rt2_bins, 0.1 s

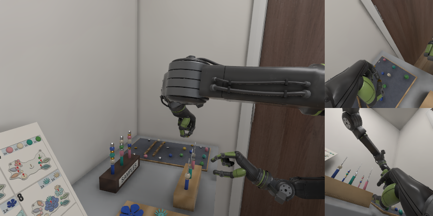R 415 157 58, 68 68 -26, 31 5 95, 15, tips 15 26 125, 15 68 125, 7 43 74, -10 40 66, -22 39 60. L 578 157 112, 0 0 -100, -34 94 0, 1, tips 18 -34 106, 18 -57 108, 6 -44 64, -10 -41 57, -22 -41 52. Base. Camera -19 677 404, 82 -54 -21, -54 -84 3

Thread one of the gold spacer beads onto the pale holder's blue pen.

0 128 128 128 128 128 128 216 128 128 128 128 128 128 128 128 128 128 128 128 128 128 128 118 136 134 129 128 114 255 128 128 128 128 128 128 128 128 128 128 128 128 128 128 128 128 128 128
